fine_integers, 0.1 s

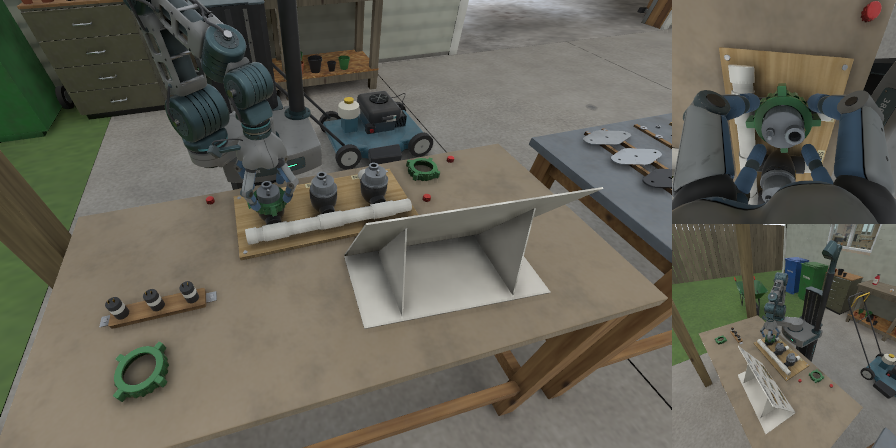R 355 6 103, 0 -1 -100, -75 66 0, 87, tips 0 -55 157, 54 0 157, 0 50 157, -51 0 157. Base. Camera 1021 -12 647, -67 19 -72, 28 96 -1
35537,602,10252,12866,-28648,85,8655,0,-5510,15717,5428,0,15725,0,5045,15683,-5066,0,15699,0,0,0

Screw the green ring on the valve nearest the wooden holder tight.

35616,669,10645,19206,-24863,86,9315,0,-5689,15724,5643,0,15735,0,5581,15680,-5625,0,15701,13,0,-5
